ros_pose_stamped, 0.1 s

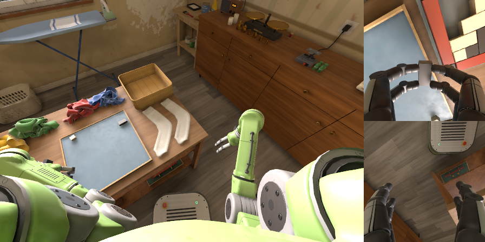R 359 -285 71, 0 0 -100, 0 100 0, 126, tips 18 -74 147, 18 74 147, -18 74 147, -18 -74 147. L 273 539 54, 1 0 -100, -8 100 0, 20, tips 18 19 130, 18 -17 130, -18 -18 130, -18 19 130. Base. Camera 102 -4 746, 55 -4 -84, -8 -100 0
right_pose: {position: {x: 0.3593, y: -0.2846, z: 0.0711}, orientation: {x: 0.000, y: -1.000, z: 0.000, w: 0.001}}
right_gripper: {position: 0.1261}
right_thumb: {thumb_x: 0.0184, thumb_y: -0.0738, thumb_z: 0.1467}
right_index: {index_x: 0.0184, index_y: 0.0736, index_z: 0.1467}
right_middle: {middle_x: -0.0184, middle_y: 0.0737, middle_z: 0.1467}
right_ring: {ring_x: -0.0184, ring_y: -0.0737, ring_z: 0.1467}
left_pose: {position: {x: 0.2728, y: 0.5387, z: 0.0541}, orientation: {x: -0.042, y: 0.999, z: 0.000, w: 0.007}}
left_gripper: {position: 0.0205}
left_thumb: {thumb_x: 0.0184, thumb_y: 0.0194, thumb_z: 0.1299}
left_index: {index_x: 0.0184, index_y: -0.0171, index_z: 0.1299}
left_middle: {middle_x: -0.0184, middle_y: -0.0175, middle_z: 0.1298}
left_ring: {ring_x: -0.0184, ring_y: 0.0188, ring_z: 0.1304}
base: {forward: 0.0000, left: 0.0000, turn_left: 0.000}

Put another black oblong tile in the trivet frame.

right_pose: {position: {x: 0.3594, y: -0.2845, z: 0.0711}, orientation: {x: 0.000, y: -1.000, z: 0.001, w: 0.000}}
left_pose: {position: {x: 0.2198, y: 0.5594, z: 0.0534}, orientation: {x: -0.116, y: 0.993, z: 0.001, w: 0.002}}
left_gripper: {position: 0.0057}
left_thumb: {thumb_x: 0.0184, thumb_y: 0.0156, thumb_z: 0.1277}
left_index: {index_x: 0.0184, index_y: -0.0090, index_z: 0.1258}
left_middle: {middle_x: -0.0184, middle_y: -0.0095, middle_z: 0.1258}
left_ring: {ring_x: -0.0184, ring_y: 0.0088, ring_z: 0.1254}
base: {forward: -0.0001, left: 0.0000, turn_left: 0.000}
